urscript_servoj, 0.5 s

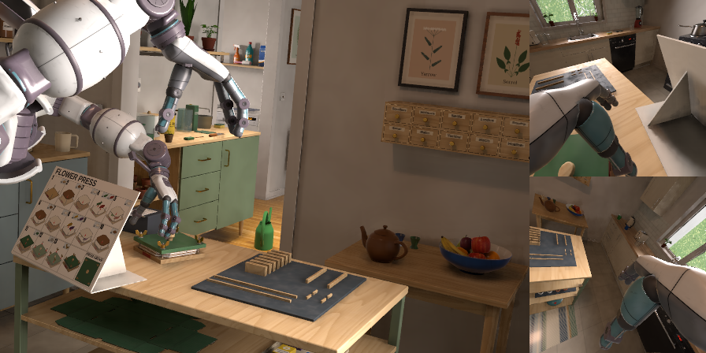R joints 96 105 -40 124 -79 88 -157, 393 -514 532, 1 -1 -100, 100 0 1, 119, tips 21 -14 152, 30 130 154, 6 130 155. L joints 113 77 -119 120 123 -45 -30, 453 250 121, -38 -22 -90, -52 85 1, 119, tips 21 20 149, 30 -121 155, 6 -122 155. Torso joints 533. Base. Camera 69 -1783 687, 34 92 -18, 94 -33 8
servoj([1.6725, 1.8344, -0.6985, 2.1676, -1.3764, 1.5311, -2.7317]) # right
rq_move(0) # right
set_thumb([0.021, -0.014, 0.152]) # right
set_index([0.030, 0.130, 0.154]) # right
set_middle([0.006, 0.130, 0.155]) # right
servoj([1.9635, 1.3467, -2.0793, 2.0973, 2.1497, -0.7902, -0.5153]) # left
rq_move(0) # left
set_thumb([0.021, 0.020, 0.149]) # left
set_index([0.030, -0.121, 0.155]) # left
set_middle([0.006, -0.122, 0.155]) # left
set_torso([0.533])
set_base([0.000, 0.000, 0.0000])

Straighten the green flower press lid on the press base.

servoj([1.8792, 1.3173, -2.0624, 2.1347, 2.2848, -0.7848, -0.5215]) # left
rq_move(74) # left
set_thumb([0.022, 0.000, 0.153]) # left
set_index([0.030, -0.102, 0.155]) # left
set_middle([0.006, -0.101, 0.154]) # left
set_base([0.000, 0.000, 0.0001])
